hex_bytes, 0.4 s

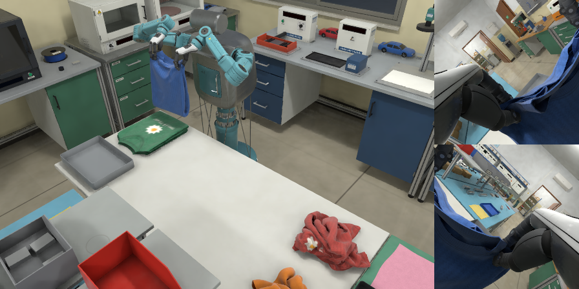R -382 805 1900, -18 93 -33, -45 -37 -81, 2, tips 16 35 126, 22 52 126, 6 53 126. L -237 805 1759, -32 93 -19, 80 37 48, 3, tips 16 -33 125, 22 -51 126, 5 -51 125. Base. Camera 1204, -3 60 80, 100 4 0

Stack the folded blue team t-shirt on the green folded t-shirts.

807761898864805804FFF80080080080080080080080080082688C89B7AE800801FFF800800800800800800800800800800800800
